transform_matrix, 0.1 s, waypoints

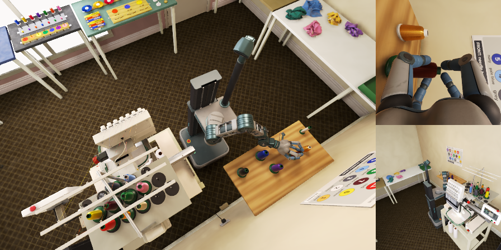R 568 362 112, 72 69 -4, 51 -49 71, 38, tips 0 -36 157, 21 0 152, 0 21 152, -38 0 157. Base. Camera 480 -475 1338, -33 18 -93, 45 89 1
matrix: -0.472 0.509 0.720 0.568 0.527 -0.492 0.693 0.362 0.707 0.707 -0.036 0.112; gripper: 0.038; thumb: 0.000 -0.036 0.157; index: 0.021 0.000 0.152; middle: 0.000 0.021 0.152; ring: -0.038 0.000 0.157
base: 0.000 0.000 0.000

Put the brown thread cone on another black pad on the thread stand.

matrix: -0.467 0.510 0.723 0.568 0.528 -0.495 0.690 0.362 0.710 0.704 -0.038 0.112; gripper: 0.022; thumb: 0.000 -0.025 0.153; index: 0.018 0.000 0.150; middle: 0.000 0.018 0.150; ring: -0.019 0.000 0.150
